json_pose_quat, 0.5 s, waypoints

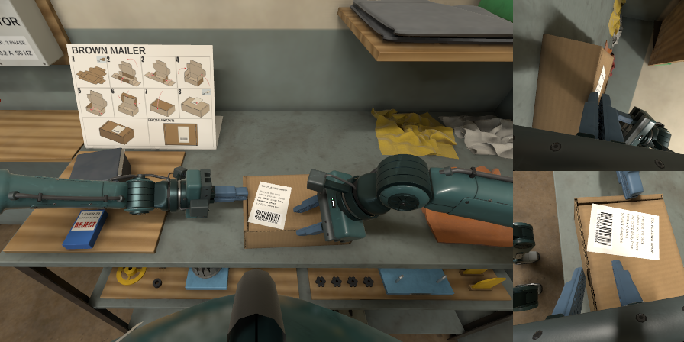R 381 -91 94, 25 51 -82, 95 5 32, 36. L 457 33 85, 21 -95 -22, 1 -22 97, 3. Base. Head 0 46. Camera 106 1 515, 70 0 -71, 0 -100 0
{"right": {"position": [0.381, -0.091, 0.094], "rotation": [0.076, -0.627, -0.720, -0.287], "gripper": 0.036}, "left": {"position": [0.457, 0.033, 0.085], "rotation": [0.620, 0.778, 0.069, 0.079], "gripper": 0.003}, "base": [0.000, 0.000, 0.000], "head": [0.000, 0.799]}

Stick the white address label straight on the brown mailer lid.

{"right": {"position": [0.391, -0.091, 0.085], "rotation": [0.078, -0.628, -0.719, -0.286]}, "left": {"position": [0.457, 0.033, 0.062], "rotation": [0.598, 0.794, 0.075, 0.076], "gripper": 0.009}, "head": [0.002, 0.798]}
